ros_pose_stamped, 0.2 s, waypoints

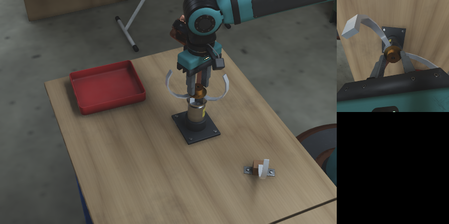R 592 -91 152, 0 0 -100, 90 43 1, 39. Camera 906 810 988, -18 -69 -70, -97 25 0
pose: {position: {x: 0.5919, y: -0.0909, z: 0.1520}, orientation: {x: 0.532, y: 0.847, z: 0.002, w: 0.001}}
gripper: {position: 0.0394}

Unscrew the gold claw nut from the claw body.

pose: {position: {x: 0.5917, y: -0.0905, z: 0.1520}, orientation: {x: 0.579, y: 0.815, z: 0.002, w: 0.001}}
gripper: {position: 0.0004}
